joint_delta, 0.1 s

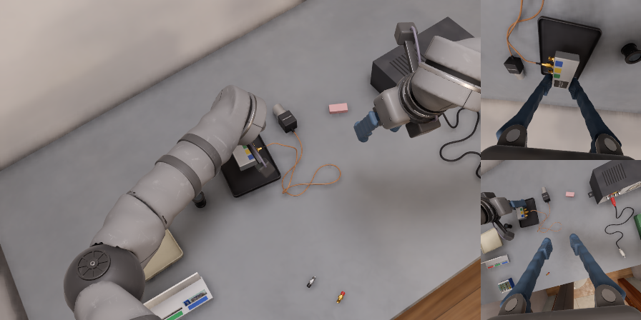R joints 94 47 -84 125 -138 103 49, 512 -147 246, 41 8 -91, -3 -99 -10, 40. L joints 81 16 -96 71 -140 77 42, 714 51 69, 44 -3 -90, -1 100 -3, 37. Camera 113 148 967, 52 -8 -85, -37 -92 -14

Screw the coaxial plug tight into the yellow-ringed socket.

R500500500500501499500500 L495501500499497494502484
